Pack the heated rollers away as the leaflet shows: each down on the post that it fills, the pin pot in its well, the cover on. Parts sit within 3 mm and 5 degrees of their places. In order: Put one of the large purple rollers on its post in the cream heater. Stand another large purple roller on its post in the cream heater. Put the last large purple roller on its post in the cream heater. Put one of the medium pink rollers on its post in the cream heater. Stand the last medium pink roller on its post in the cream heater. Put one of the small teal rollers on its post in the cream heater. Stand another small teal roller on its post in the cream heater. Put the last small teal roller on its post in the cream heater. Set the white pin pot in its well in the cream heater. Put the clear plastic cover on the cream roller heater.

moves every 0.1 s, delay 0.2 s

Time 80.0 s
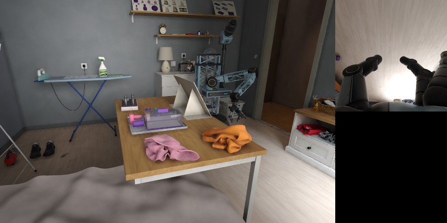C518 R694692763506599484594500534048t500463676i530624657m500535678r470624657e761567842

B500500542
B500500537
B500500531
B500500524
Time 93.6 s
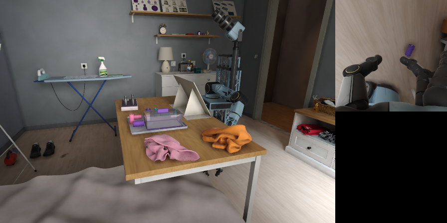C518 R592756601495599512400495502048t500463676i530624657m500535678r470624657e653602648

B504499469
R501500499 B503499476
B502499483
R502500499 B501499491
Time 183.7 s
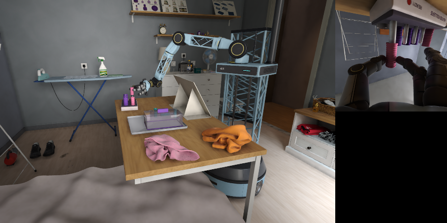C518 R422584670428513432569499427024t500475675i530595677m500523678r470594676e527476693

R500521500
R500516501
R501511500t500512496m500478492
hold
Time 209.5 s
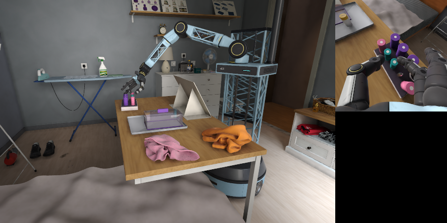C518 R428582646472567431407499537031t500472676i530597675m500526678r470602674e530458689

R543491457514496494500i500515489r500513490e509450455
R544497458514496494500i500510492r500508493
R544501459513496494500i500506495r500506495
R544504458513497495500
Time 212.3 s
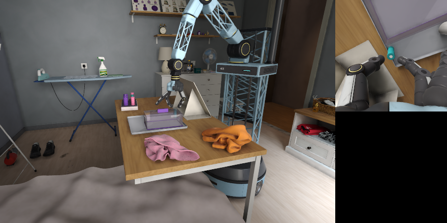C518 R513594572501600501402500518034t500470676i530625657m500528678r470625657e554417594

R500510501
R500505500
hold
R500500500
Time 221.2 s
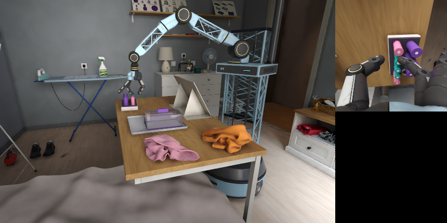C518 R435581625497599511401498485034t500471675i530624657m500527678r470623659e527441630

R522509446504488500500
R522509446503488500500
R523509446503488501500
R523509446503489501500
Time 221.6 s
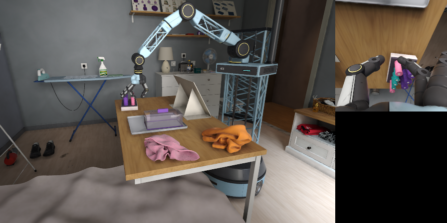C518 R443584607494599515404499471034t500471675i530624657m500527678r470623659e531438615

R523509445503489501500
R523509445503489501500
R523509446503489501500e513503464
R522508449503490501500e513504467
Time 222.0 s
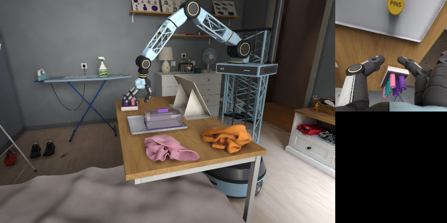C518 R454588582490598518411499454034t500471675i530624657m500527678r470623659e536437600

R519507455503491501500e512504471
R515505464502493501500
R511502474501495501500
R507501485
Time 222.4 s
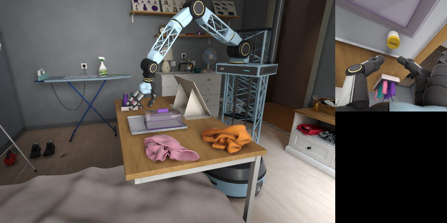C518 R462591563485597520418500442034t500471675i530624657m500527678r470623659e541438586

R503500494500498500500
hold
hold
hold
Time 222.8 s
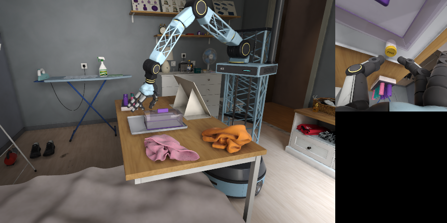C518 R465592558484597521421500439034t500471675i530624657m500527678r470623659e544439581

R500502500t500497500m500503500
R500506501t500494500m500506500
R500511501t500493500m500507500
R500515501
R500517500
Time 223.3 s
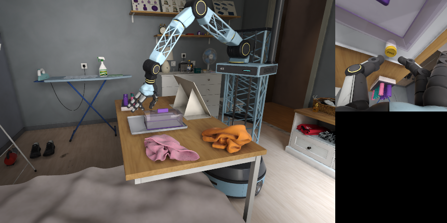C518 R465592558484597520421500439036t500469675i530624657m500529678r470623659e543439581

R500517500
R500515500
R500510500
R500504500
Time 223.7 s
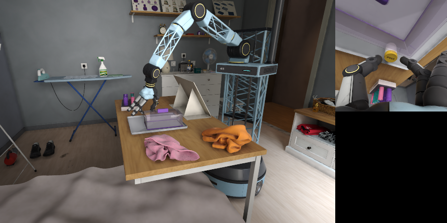C518 R465599558484597520421500439048t500463675i530624657m500535678r470623659e541444580

R500501500
hold
hold
Rt500503500m500497500r500502498
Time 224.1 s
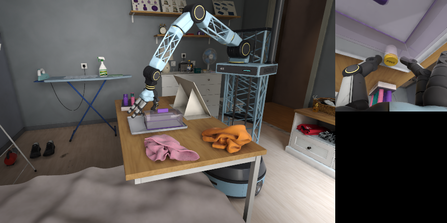C518 R465602558484597520421500439048t500463675i530624657m500535678r470623659e541446579

Rt500506500m500493500
Rt500509500m500490500
Rt500501500m500499500
Rt500505499i500499501m500492498r500501499
Rt500509497i500495504m500485495r500497502
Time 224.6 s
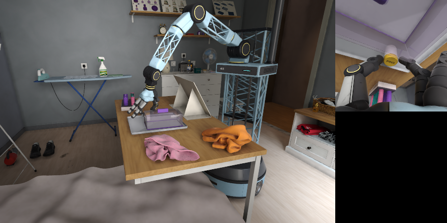C518 R465602558484597520421500439038t500468675i530624657m500529678r470622659e541446579

Rt500514496i500491507m500480493r500493505
Ri500492506m500482494r500492506
R500496500i500492506m500482494r500495504
R500490500i500492505r500498501
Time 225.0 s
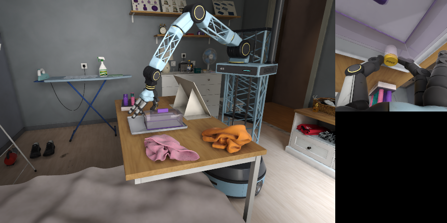C518 R465602558484597520421500439033t500470675i530619662m500526677r470615665e541446579

R500480500i500492505
R500469501i500492505
R500457500i500492505r500502498
R501448501i500492505
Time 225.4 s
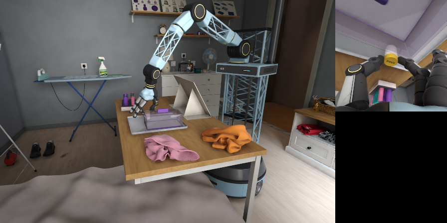C518 R465599558484597520421500439032t500470675i530610668m500526677r470607671e542443580

R503443502i500492504
R506443505
R509444508501500499500
R510444512501499499500i500497501
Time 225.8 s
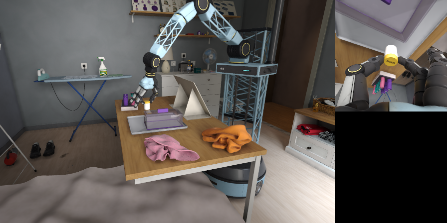C518 R465579558483597520421499439032t500470675i530600674m500526677r470602674e548430585

R509445518501498499500
R507446523500498499500
R504449528500498499500
R500452532500498500500
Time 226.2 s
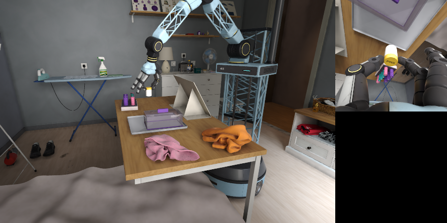C518 R469557563483596520422500437032t500470675i530595676m500526677r470602674e557415592

R496456537501497500500e515476532
R493460542501497499500e512480533
R489466546500497499500
R485472549500496499500
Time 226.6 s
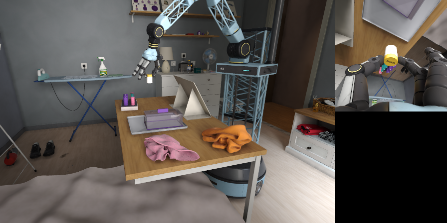C518 R469539573482597519424499435032t500470675i530595676m500526677r470602674e565403604

R481479550500496500500
R478486552500496500500
R476493552500496500500
R475499552501496500500
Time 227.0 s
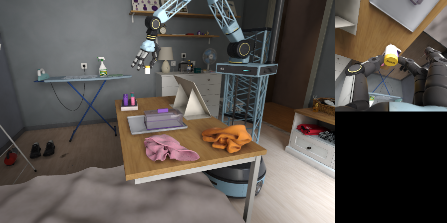C518 R463525594482597518428500430032t500470675i530595676m500526677r470602674e567397616

R473505551501497500500
R472510550500497500500
R470515548500496501500
R470519547500496501500
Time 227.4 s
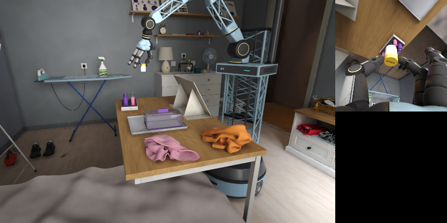C518 R452524615481597518432500427032t500470675i530595676m500526677r470602674e563399625

R470524543500497501500
R470528541500497500500
R470532539500497500500
R470534536501497501500
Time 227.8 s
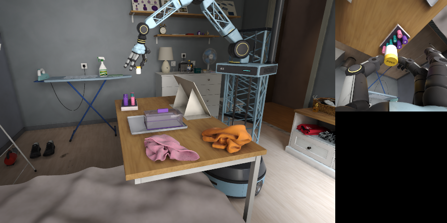C518 R442530631481597517435500424032t500470675i530595676m500526677r470602674e553407634

R471537532500497501500
R472540529500497501500
R472543527500497501500
R472545524
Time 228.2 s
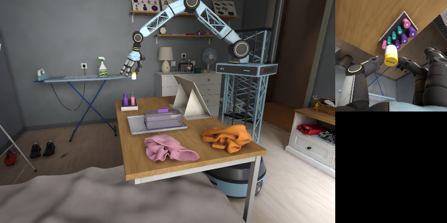C518 R428545647480597516439501421032t500470675i530595676m500526677r470602674e541419641

R473547520500498501500
R474549517500498501500
R477547514
R480543510501499502500
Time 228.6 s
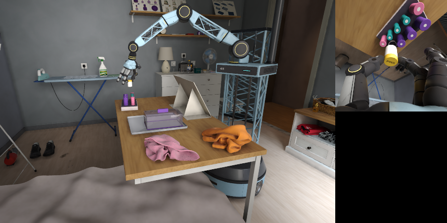C518 R418561656480597515441501419032t500470675i530595676m500526677r470602674e529436647

R485534507
R489525503500499501500
R493514502
hold
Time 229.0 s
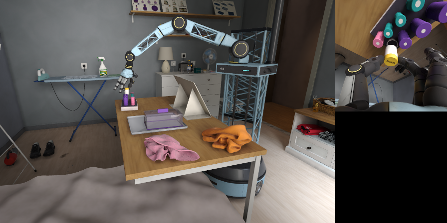C518 R408580662479597515443501418032t500470675i530595676m500526677r470602674e521453650

hold
hold
hold
R500505499
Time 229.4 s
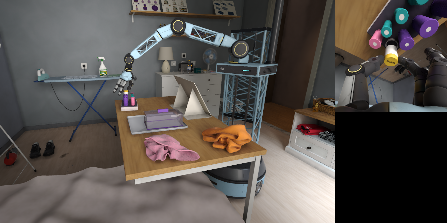C518 R406584663479597515443500418032t500470675i530595676m500526677r470602674e520457651

R499510499499500500500
R499514499
R499512501
R501510500
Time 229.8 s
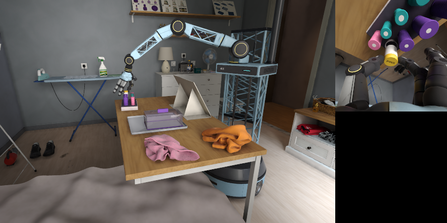C518 R406586662479597514443500418032t500470675i530595676m500526677r470602674e520459651

R501509499
R500510499
R500509500
R500506500
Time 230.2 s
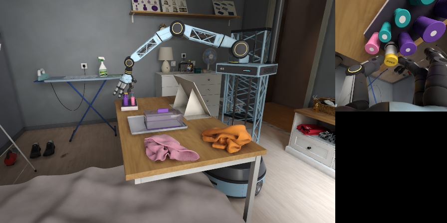C518 R406590662479597514443499418032t500470675i530595676m500526677r470602674e519462651

hold
hold
Rt500506499m500491498r500503498
R500501500t500501500m500499500r500501500
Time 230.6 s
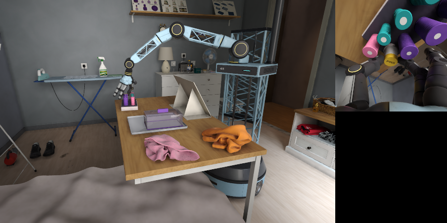C518 R406593662479597514443499418033t500470675i530595676m500526677r470601674e518464651

Rt500499500m500501500
hold
Rt500499500
Rt500499500i500502499m500501500
Rt500496500i500505497m500504500r500504498
Rt500496500m500505500
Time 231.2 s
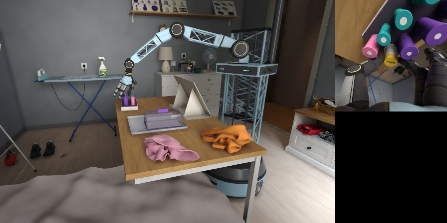C518 R406593662479597514443499418036t500468675i530595676m500528677r470602674e518464651

Ri500505498m500503500r500504498
Rt500499500i500514492r500508494
Ri500517490m500501500r500514490
Ri500518488r500514489
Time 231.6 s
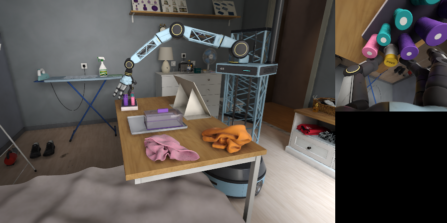C518 R406593662479597514443499418044t500465675i530601673m500532677r470606672e518464651

R500497500i500513491r500511491
R500494500i500508494
R501487499500499500500t500499500i500504497r500505496
R503478497499497499500r500505496e506484506
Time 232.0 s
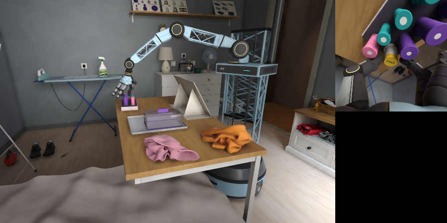C518 R406593662479597514443499418045t500465675i530622660m500533678r470618663e518464651

R508469489499494498500i500501499r500505496e510474506
R517465477499491497500r500504496
R524468464499490497500
R529475456498489497500i500502498
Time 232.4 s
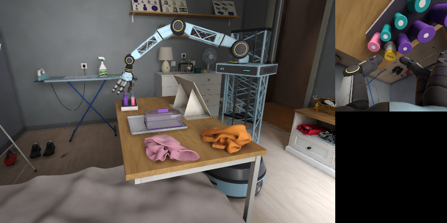C518 R407585661479597512446499416046t500464675i530623658m500533678r470622659e520457652

R531483453498489497500m500500501
R532489451498489496500
R532492450499490496500
R532495451499490496500
